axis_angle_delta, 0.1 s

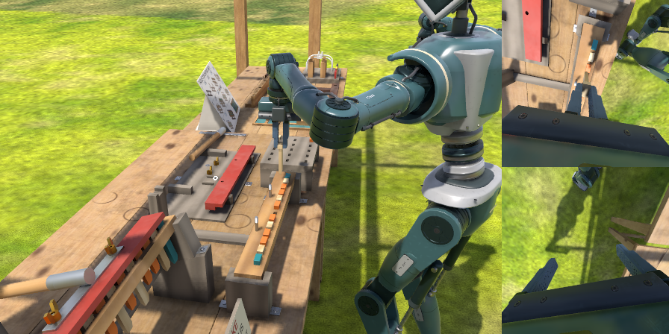R 266 -381 266, -1 0 -100, 64 77 -1, 110. L 313 389 242, 1 -1 -100, -87 -50 -1, 13. Base. Camera -401 1260 703, 62 -66 -43, -73 -68 -3

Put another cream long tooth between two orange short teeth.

right position: 0.0 0.0 0.0; rotation: -0.96 -0.27 0.11 0.1
left position: -3.8 6.0 -0.9; rotation: 0.65 0.76 -0.07 0.5; gripper: 0.8
base: 0.0 0.0 0.0
